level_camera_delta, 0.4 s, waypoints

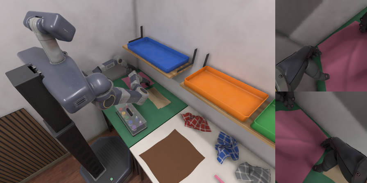R 0 900 997, 0 100 0, 73 0 69, 80, tips 14 0 124, 21 93 126, 4 95 125, -13 94 121, -28 94 107. L -119 872 1172, 0 100 0, -80 0 -60, 79, tips 15 0 124, 21 -94 126, 4 -94 125, -13 -94 122, -28 -95 107. Base. Camera 915, -4 69 72, 100 6 0

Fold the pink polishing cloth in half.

R498489505499503501501t500500500i500500500m500499500r500500500l500501499 L509511509499503500501t500500500i500501500m500500500r500500500l500500500 B500500500
